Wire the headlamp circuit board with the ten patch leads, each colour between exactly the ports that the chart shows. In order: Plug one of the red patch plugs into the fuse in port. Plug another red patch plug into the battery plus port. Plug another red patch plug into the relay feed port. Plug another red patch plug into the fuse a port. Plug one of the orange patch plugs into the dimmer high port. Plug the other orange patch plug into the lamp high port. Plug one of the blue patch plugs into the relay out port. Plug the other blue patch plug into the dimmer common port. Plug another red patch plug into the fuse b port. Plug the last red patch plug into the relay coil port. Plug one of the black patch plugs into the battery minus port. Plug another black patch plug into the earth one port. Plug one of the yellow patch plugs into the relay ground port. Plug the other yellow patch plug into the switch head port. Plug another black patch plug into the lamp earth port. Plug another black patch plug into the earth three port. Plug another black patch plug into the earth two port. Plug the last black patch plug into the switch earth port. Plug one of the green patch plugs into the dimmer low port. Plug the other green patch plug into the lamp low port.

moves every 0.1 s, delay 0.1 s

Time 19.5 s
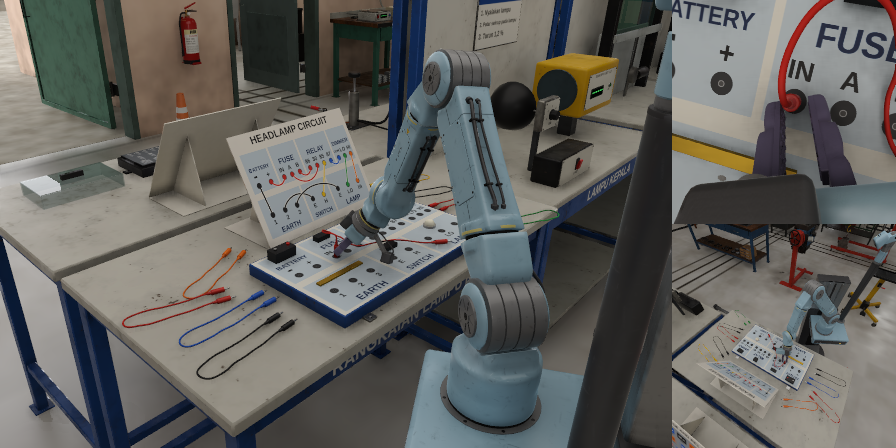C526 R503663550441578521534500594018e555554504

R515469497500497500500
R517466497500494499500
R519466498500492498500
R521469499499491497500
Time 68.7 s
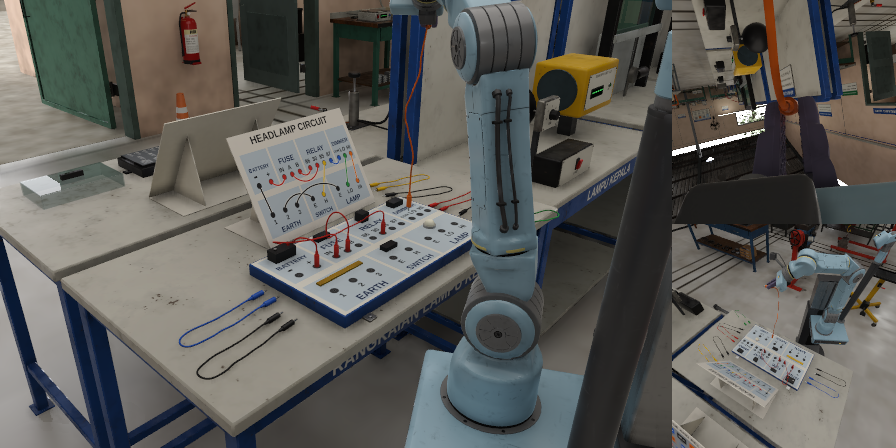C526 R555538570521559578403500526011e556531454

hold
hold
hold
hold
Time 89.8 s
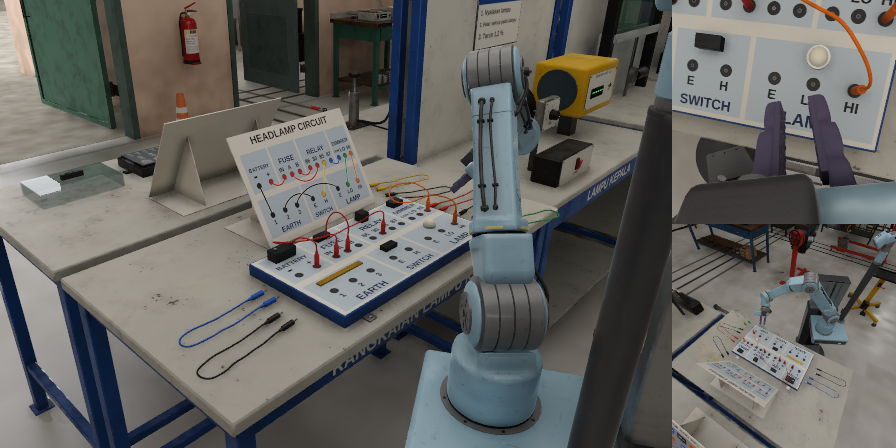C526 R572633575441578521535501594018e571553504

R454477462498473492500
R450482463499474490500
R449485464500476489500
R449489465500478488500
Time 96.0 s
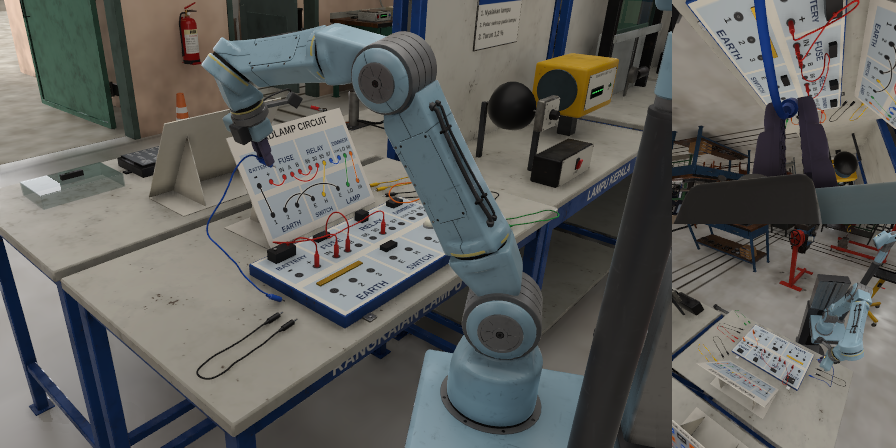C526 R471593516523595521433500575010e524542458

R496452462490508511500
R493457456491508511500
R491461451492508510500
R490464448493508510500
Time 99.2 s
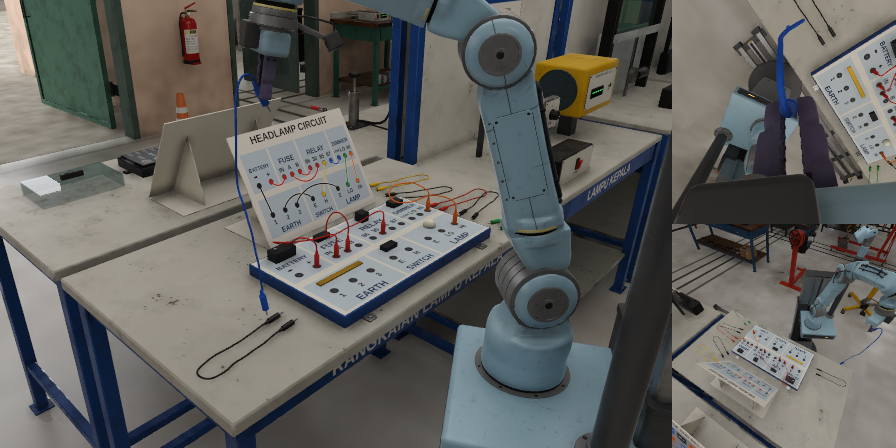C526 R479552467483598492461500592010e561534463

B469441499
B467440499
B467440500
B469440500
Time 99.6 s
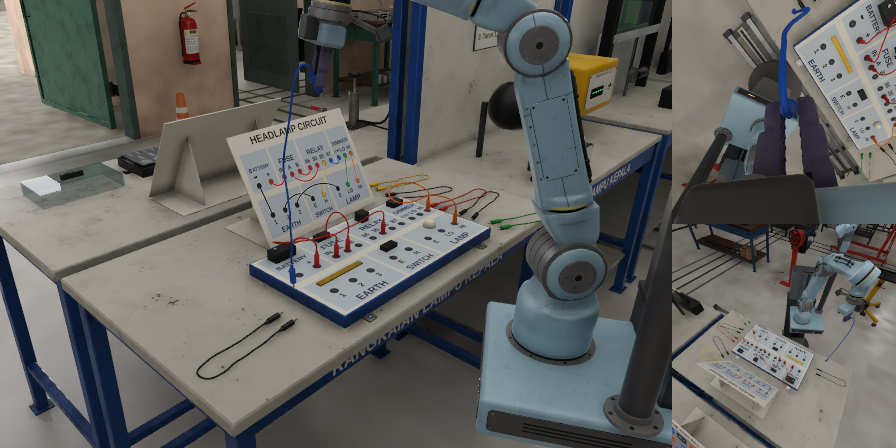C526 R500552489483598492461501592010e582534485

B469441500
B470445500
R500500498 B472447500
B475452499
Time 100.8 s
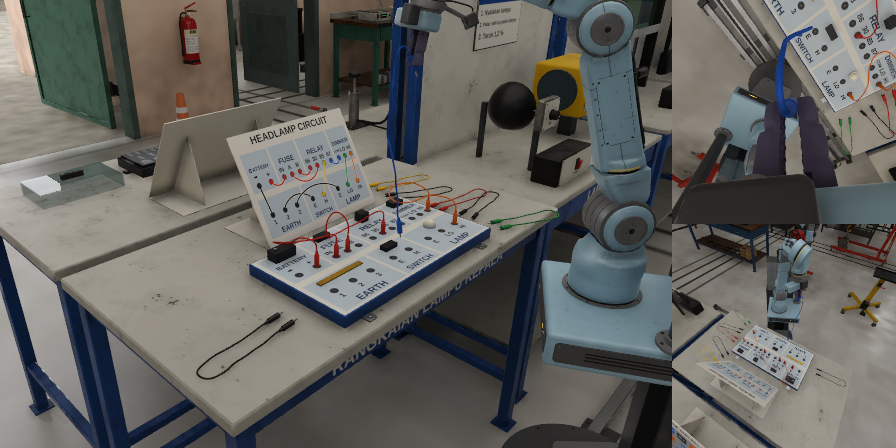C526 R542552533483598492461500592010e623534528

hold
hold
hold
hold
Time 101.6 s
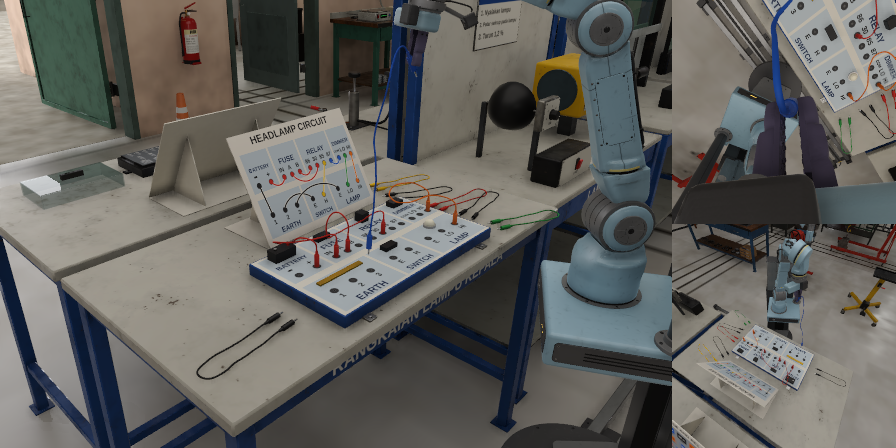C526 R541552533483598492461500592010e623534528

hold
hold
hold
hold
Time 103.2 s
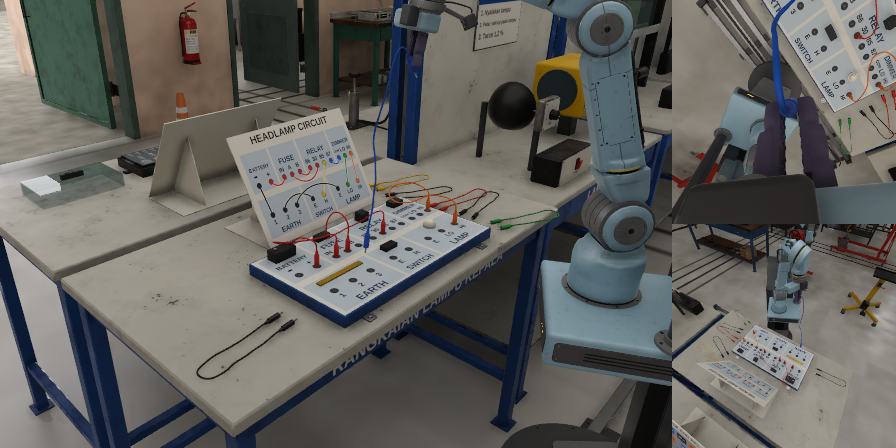C526 R541554533483598493461500592010e624534529

R506535517500500501500
R509543518499501503500
R513547520498501505500
R516547521497502508500
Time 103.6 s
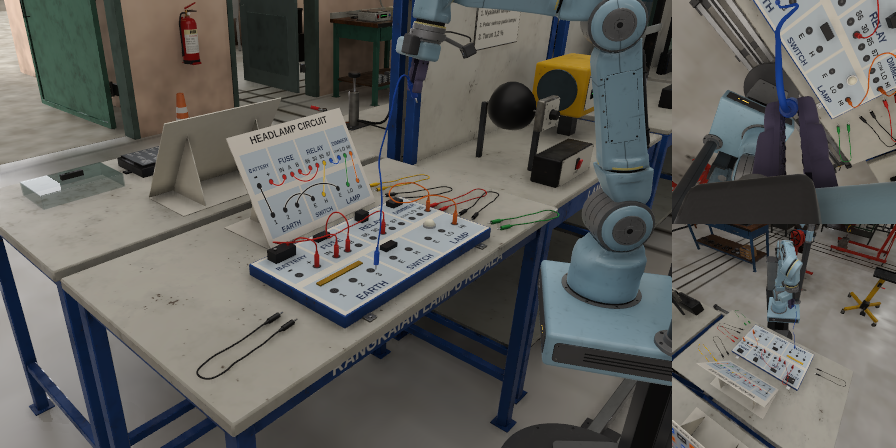C526 R544569540482598492461501592010e632532530

R518545522497503510500
R521543521496504511500
R522545522496506511500
R519545524497508510500
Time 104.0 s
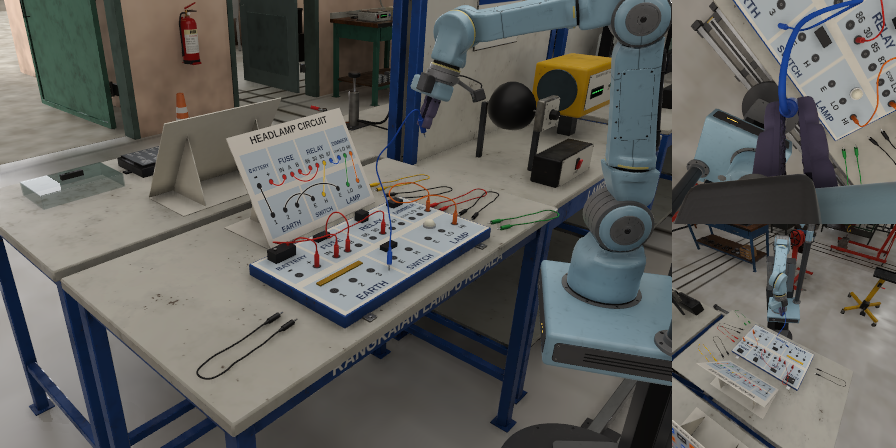C526 R552590549468594487464501593010e643530531

R515544527498509510500
R507540534498509509500
R497534540499509507500
R487532546499509505500
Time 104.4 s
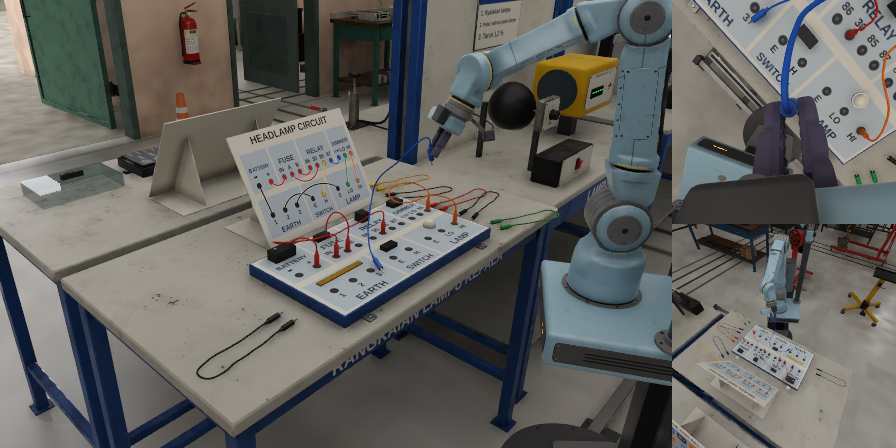C526 R558609561453587487476501597010e645530532

R483529548500509504500
R482528549500510503500
R483529548500510503500
R485534540500511503500
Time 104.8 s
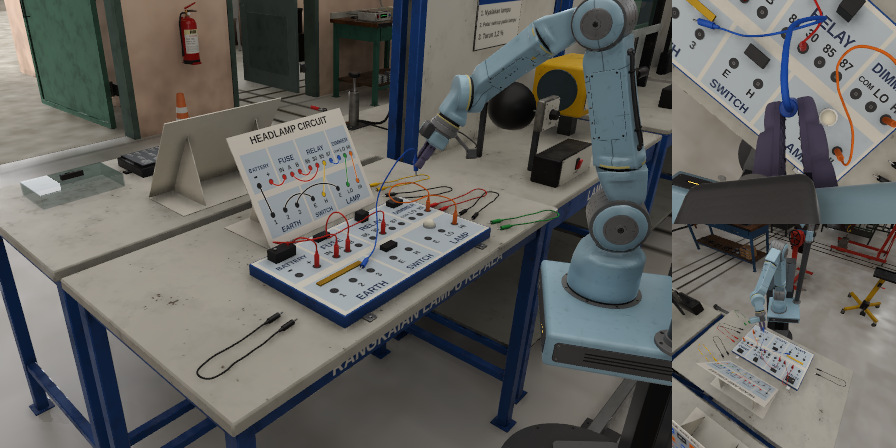C526 R551622582446584494489501599010e628534540

R489540530500512503500e465517521
R493544518500512502500
R497542507501510501500
R500538501501507501500
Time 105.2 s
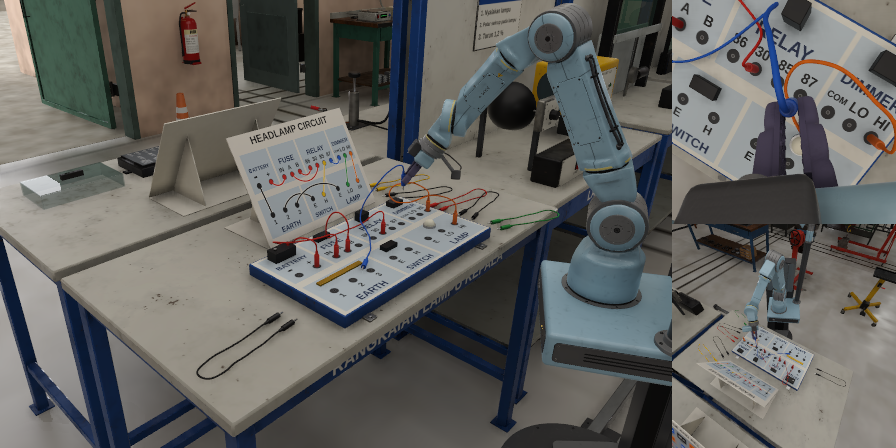C526 R546639595443582503506501600010e612541549

R500533499
R499526500500501500500
R500519499
R500510499
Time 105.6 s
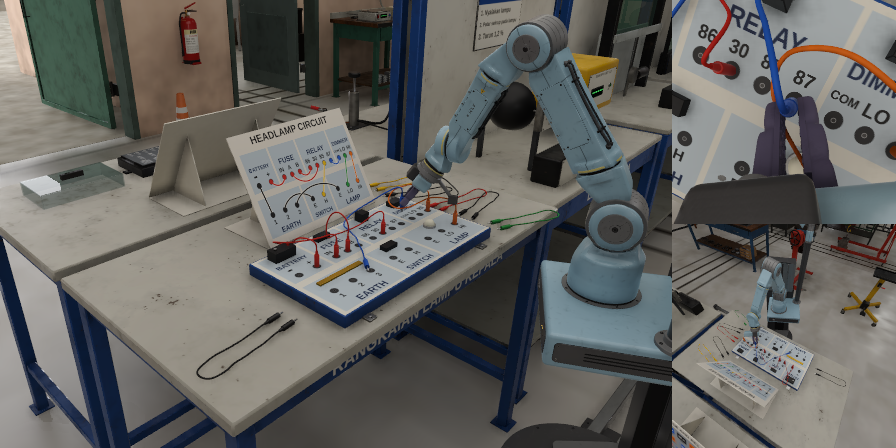C526 R546654596443582507513500599010e604546555

hold
hold
hold
hold
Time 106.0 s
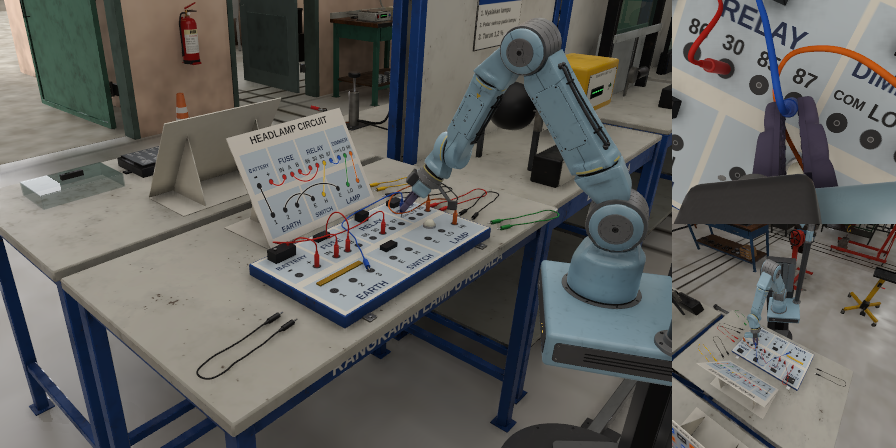C526 R546656596443582507513500599010e603548556

R499500500
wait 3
R501502499
R501505499
R501509499
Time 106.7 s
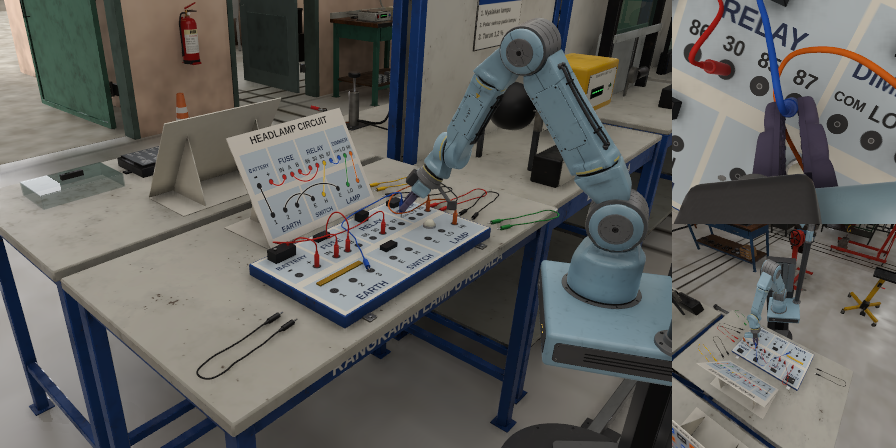C526 R546656596443582507513500599010e602548556

R501512500
R500512500
R500509500
R500505500
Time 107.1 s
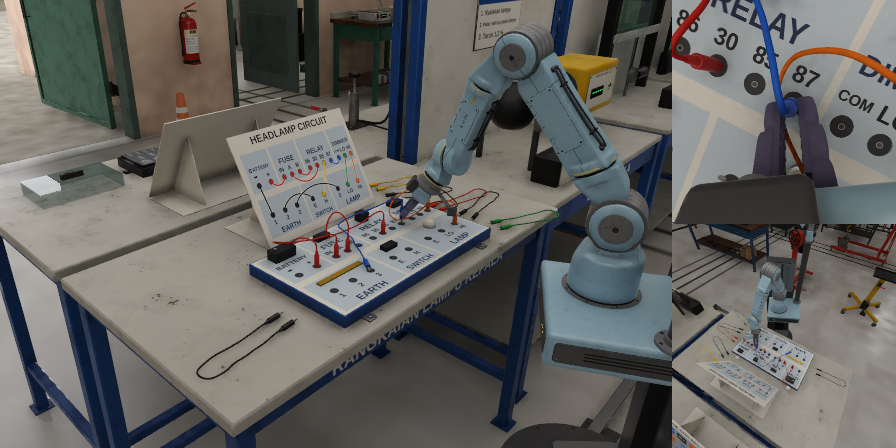C526 R546661596442581507513500599010e599550557

hold
hold
hold
R500505500
R500509500
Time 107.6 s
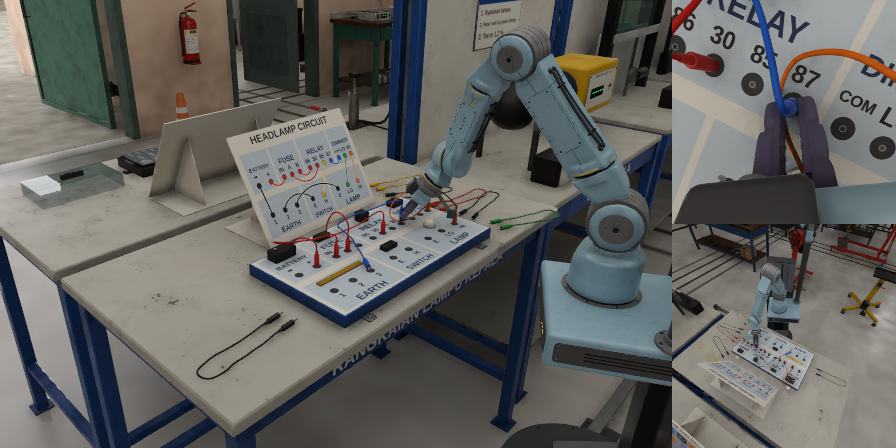C526 R546662596442581507513500599010e598551558

R500511500
R500511499
R500511499
R500506500
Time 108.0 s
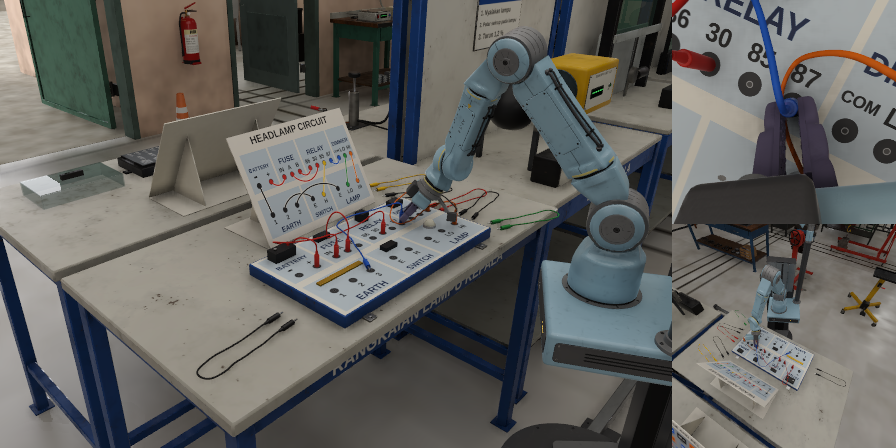C526 R546664596442581508513500599010e596553558

R500504500
R500501500
hold
R500500500
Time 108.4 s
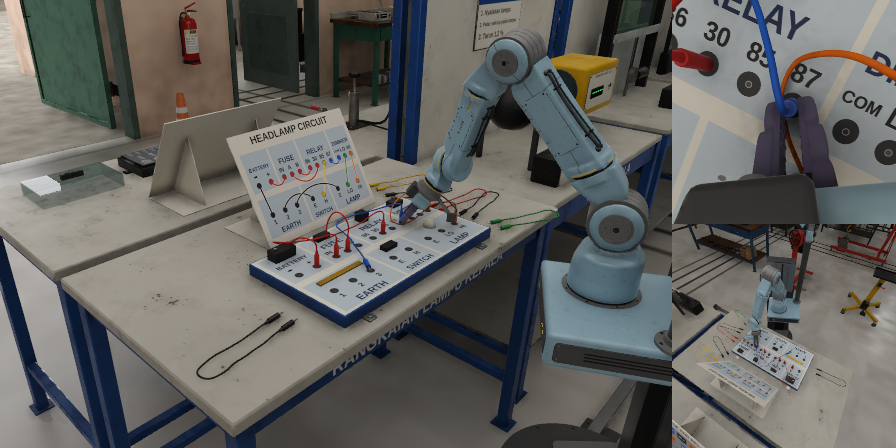C526 R546664596442581508513500599010e596553558

hold
hold
R500500500499501500510
R500500500499501500507
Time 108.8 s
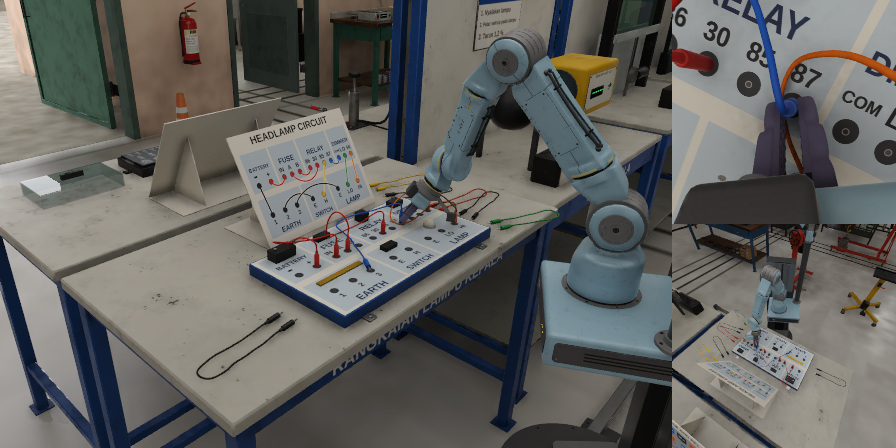C526 R546664596442581507513500599010e596552558

R500500499500500499500
hold
hold
hold
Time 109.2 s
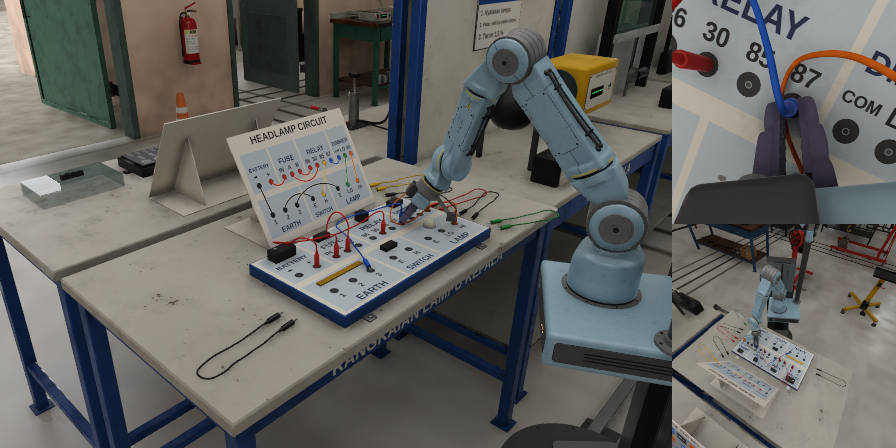C526 R546664596443582508514500599010e596552558

hold
hold
R501499500
R503497498
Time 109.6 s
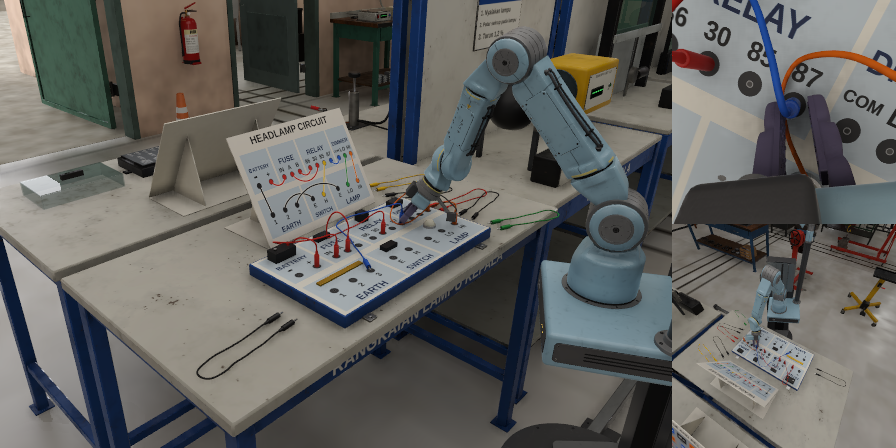C526 R546664595443582507513500599017e596552558

R504491497
R505483497
R506479497500501499500
R506480496499504497500
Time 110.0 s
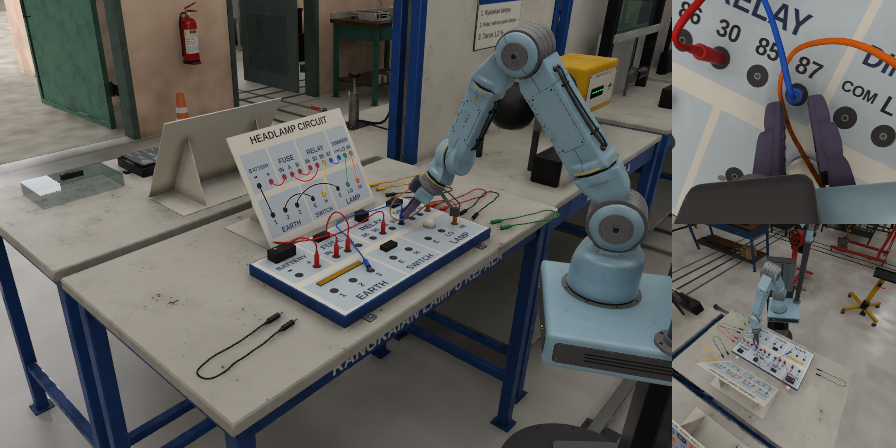C526 R548659594443582507514500599017e600549556

R504483495498505495500
R502486496499506494500
R501488497499506494500
R500490496499506495500
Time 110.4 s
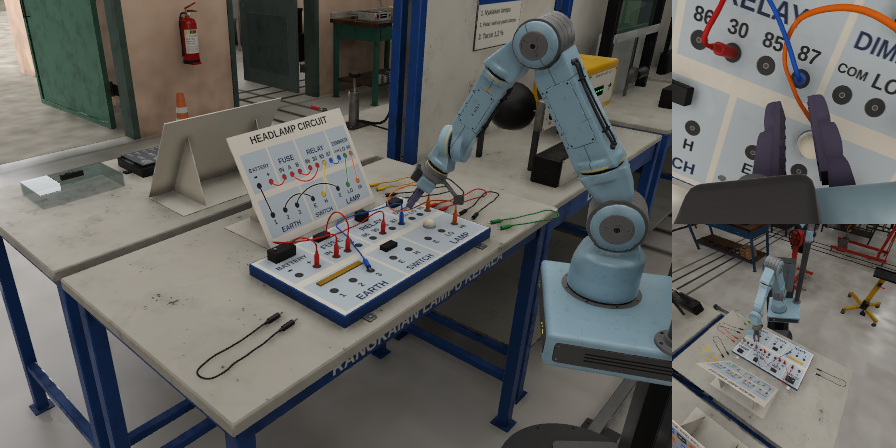C526 R550652592450586510522501598017e607544551

R500491496499506495512
R499491496498506494500
R498491495498507494500
R498491494498508493500
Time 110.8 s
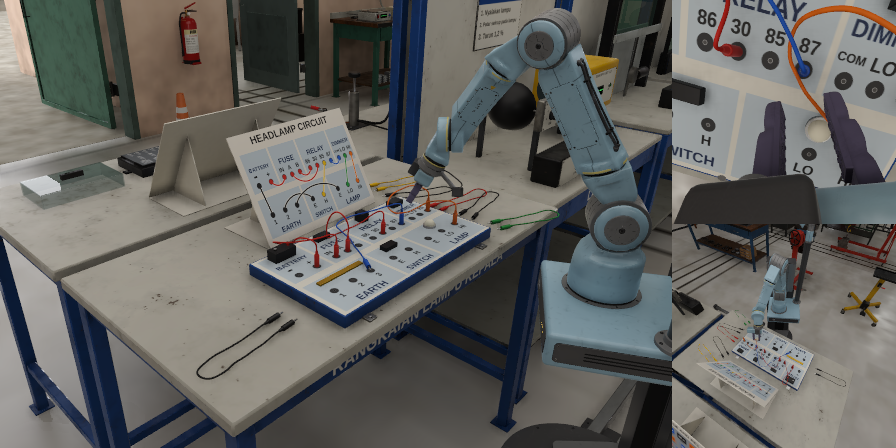C526 R550648591459590512531501595030e607542544

R498491492497509492500
R496490491496511490500
R495490488494513488500
R493490485493516487500
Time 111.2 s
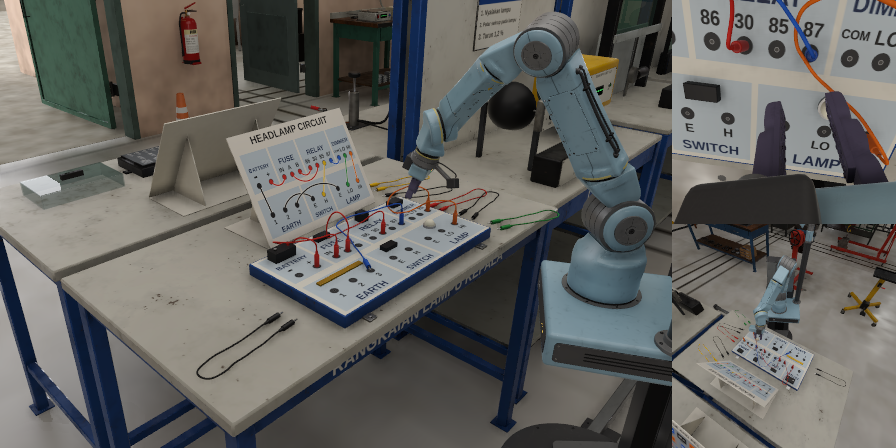C526 R549643587473595513545501589029e602543533

R491491484491518486500
R490492482489518486500
R488494481488519486500
R487496481486519486500
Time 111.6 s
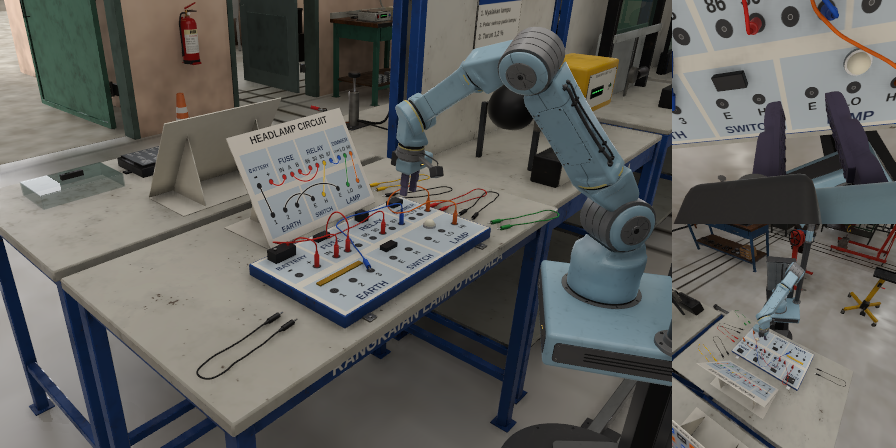C526 R545639580496600503567501574029e593549523

R486498479484519487500
R484499478483520488500
R483501478482521490500
R482503478481521491500
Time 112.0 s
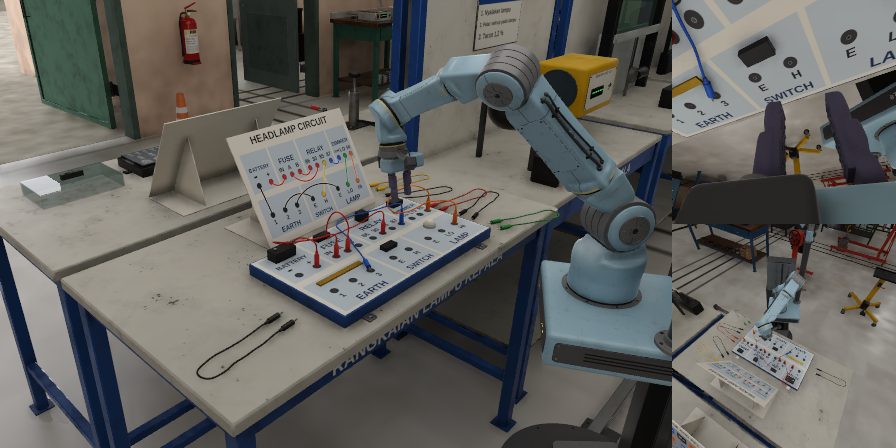C526 R539637571512597480586499550029e583557524

R481504478480521493500
R480506477479521494500
R480508479479521496500
R479511480478522498500
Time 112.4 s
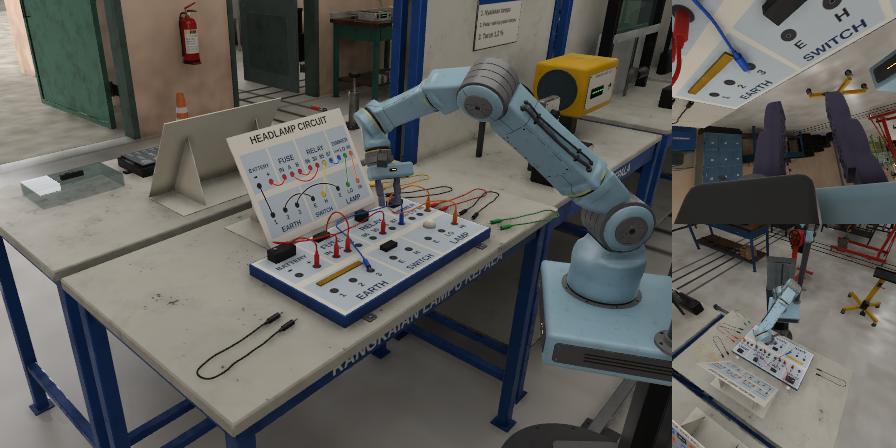C526 R531639561512586449598499520029e576564531

R480514481479521500500
R480518481479522501500
R481522484480520502500e485521506
R484525489483517503500
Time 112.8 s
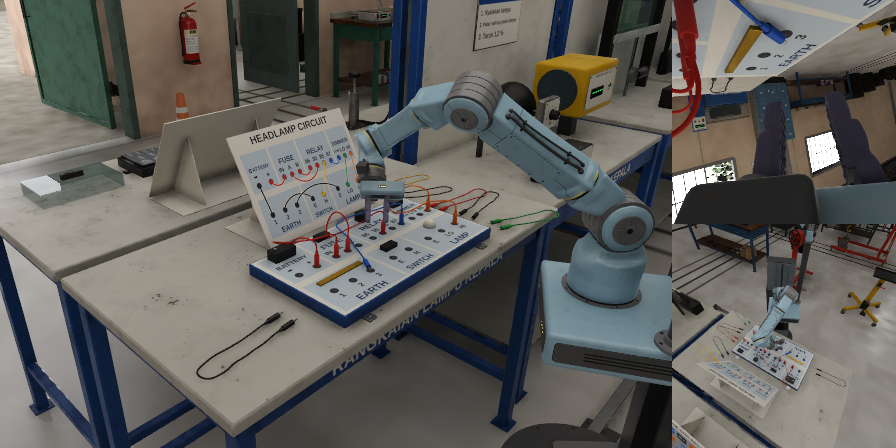C526 R522646552492566425599499489029e571571535

R489525493488512503500
R495523496494507502500
R498516499
hold
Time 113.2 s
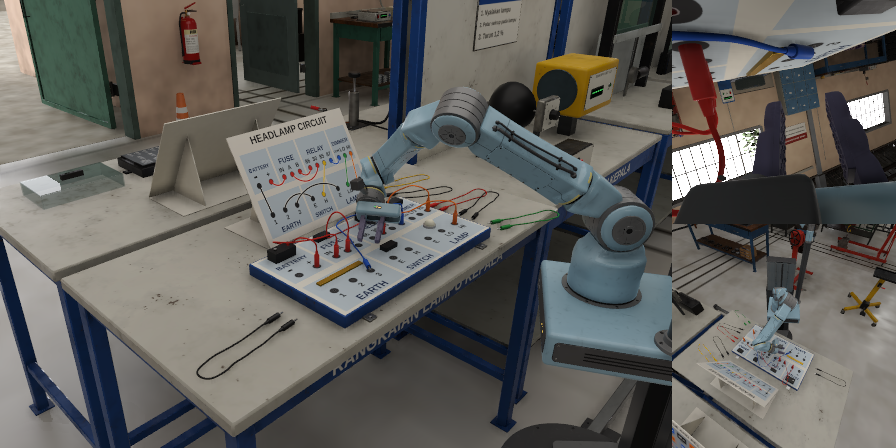C526 R518656549480555419597499475029e565580537

R500501501500500501500
R500500500
hold
hold
R501490497500497500494
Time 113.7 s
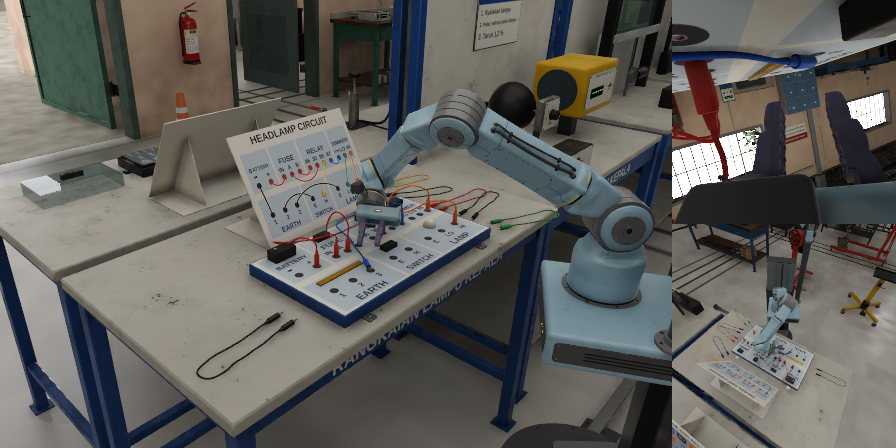C526 R518657549479555419597500475029e565581537

R503481492501493500500
R507481486501484500500
R509487483501476500500
R509491485501472500500
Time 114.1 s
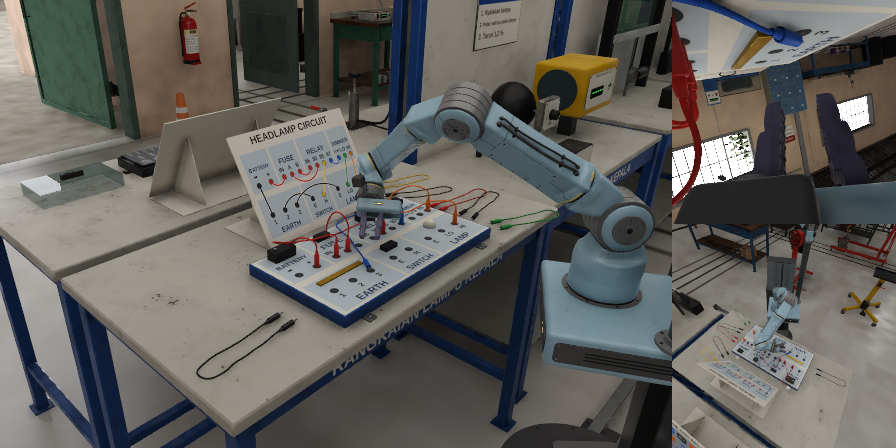C526 R520651546489555417599500487023e567577537

R510494486501470500500
R509497488501470500500e497506505
R508499490500470501500e495509504
R508499491500470501500
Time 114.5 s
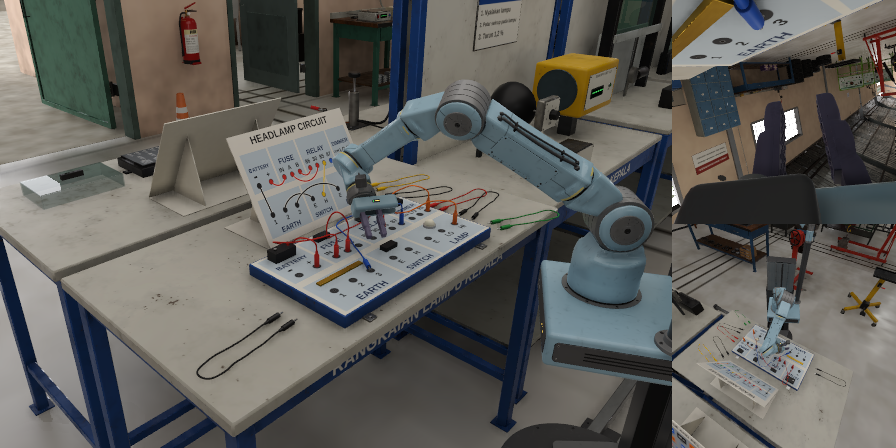C526 R524648540525557422595499530023e567577540

R507500493500471500500
R507500493500470500500
R507501494500470500500
R506501496500470500500
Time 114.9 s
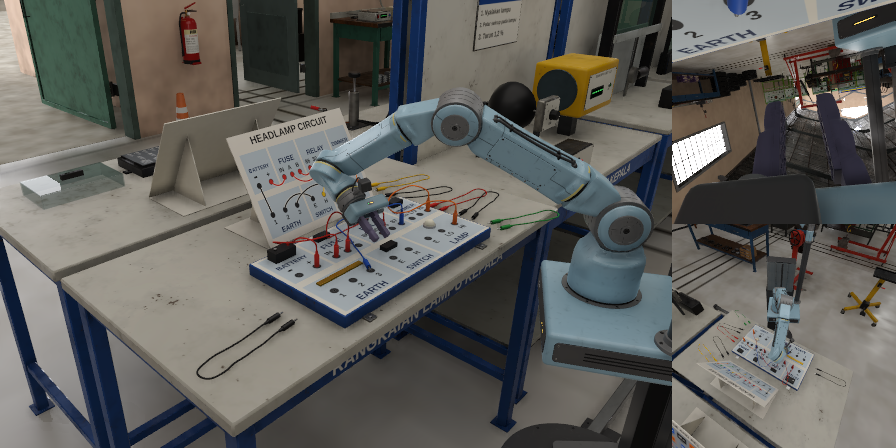C526 R527648536556558441572500569023e565581542

R505501497500470501500
R505501497500471501500
R505502497500470500500
R504502498501470500500e496503480
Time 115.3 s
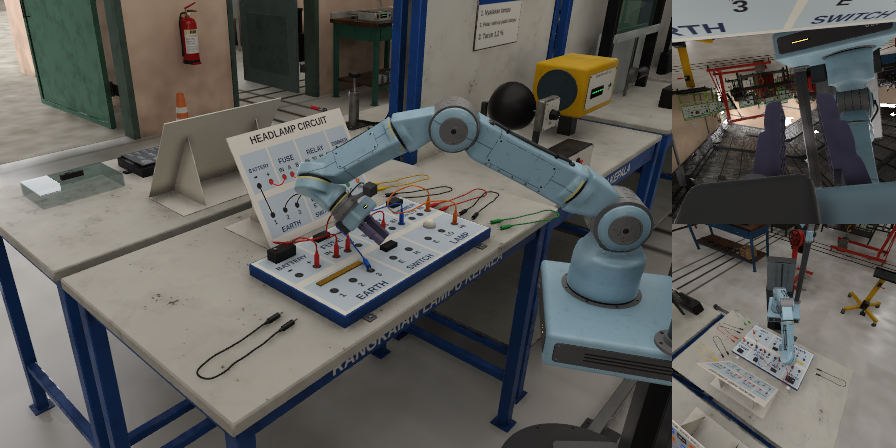C526 R529648535576558471535500594023e563585540

R503502499501470500500e499499477
R503502499500470500500
R502503499500470500500
R501502498500470501500
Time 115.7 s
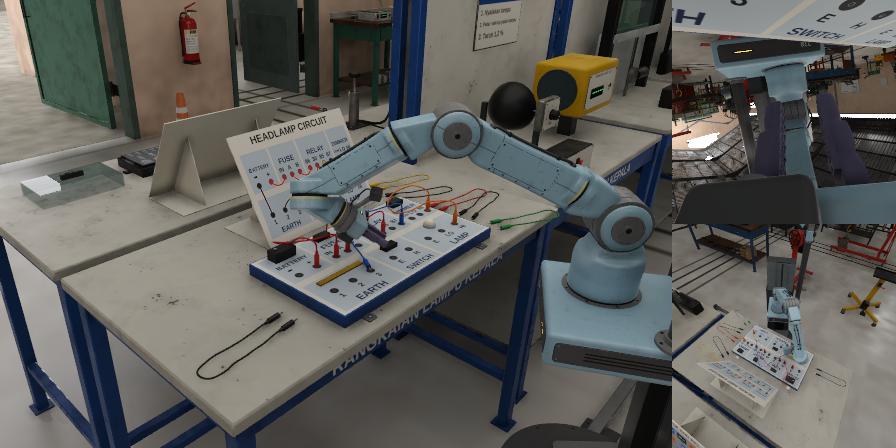C526 R531649534581558508490500600023e562585532

R500502498500470501500
R500503499500470501500
R499503499500470501500
R499503498500471500500
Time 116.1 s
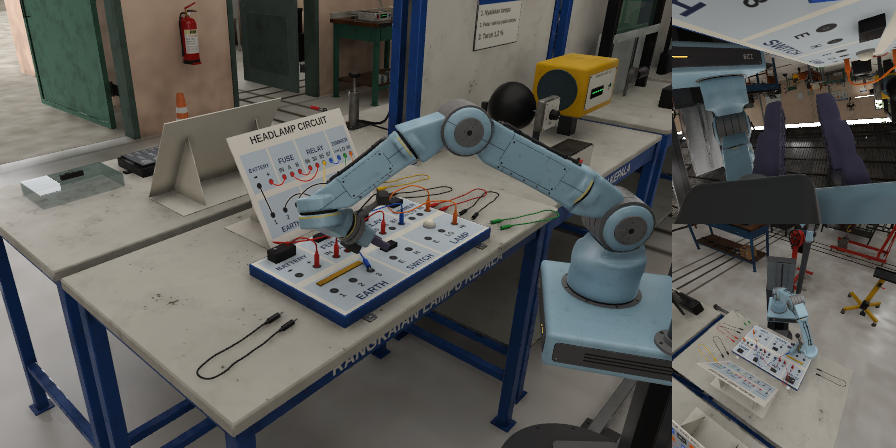C526 R531650534569558543447500585023e565580523

R498503499500471500500
R498504497500470501500
R498503498499470501500
R497504497499470500500e512484499
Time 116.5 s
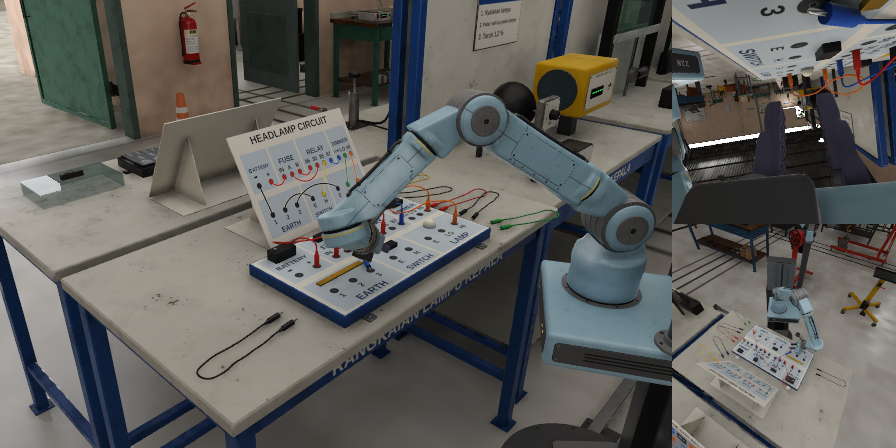C526 R530652533543558569415500553023e569574518

R497504497500471501500
R497505498500471501500
R497505497499471501500
R497505497499474500500
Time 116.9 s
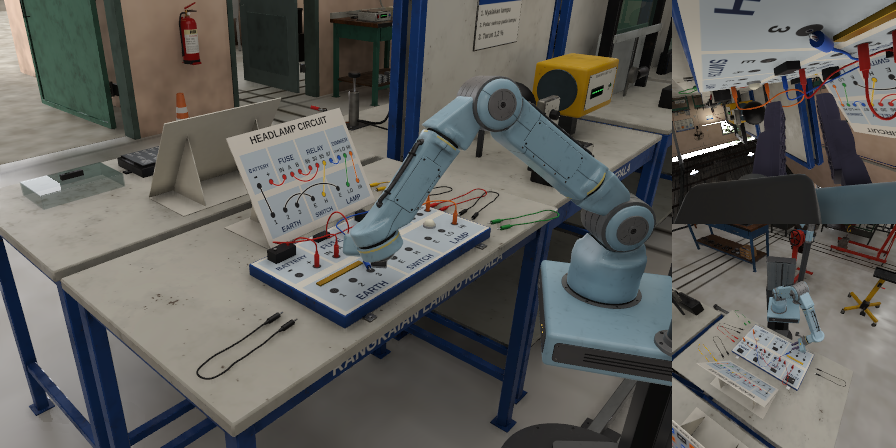C526 R528654532508558581401500510023e575567517

R498505497500479500500
R499508498500485500500
R499509498500492500500
R499506499
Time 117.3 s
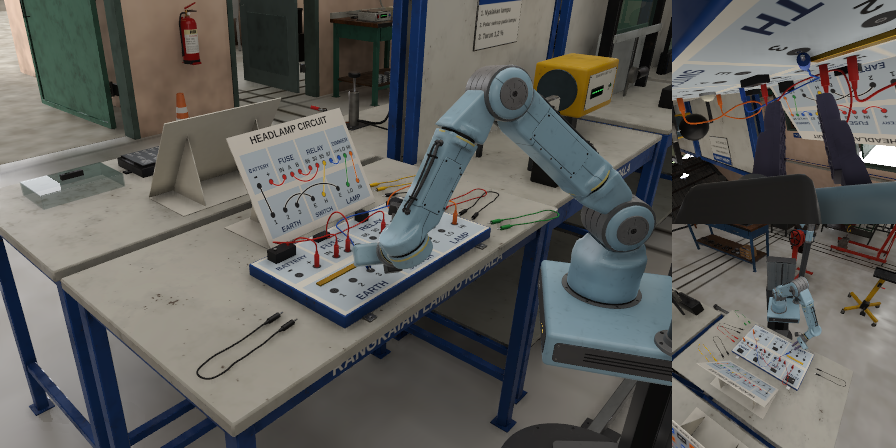C526 R528656531482559579403500478023e578563517

hold
hold
hold
hold
R501495502500503500509
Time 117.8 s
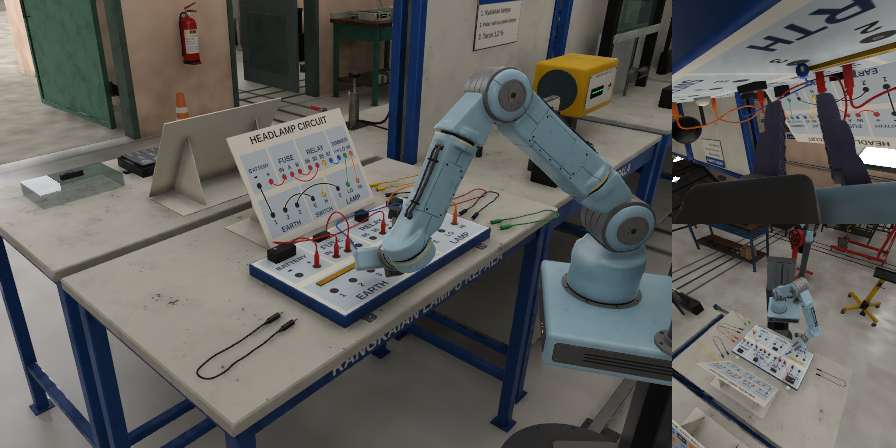C526 R527658531480559579403500476023e577563517

R501491503500508500500
R501491503500516500500
R502494502500523500500e491510500
R503495502500527500500e488514501
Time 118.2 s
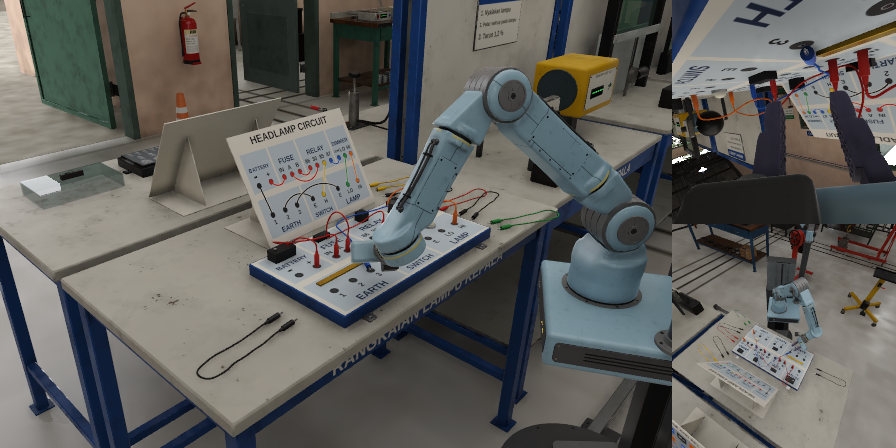C526 R528655532494559581400500493032e577564517

R504495502500529500500e487515500
R504496502501530499500e487516500
R503496502501529499500
R502497502500529500500
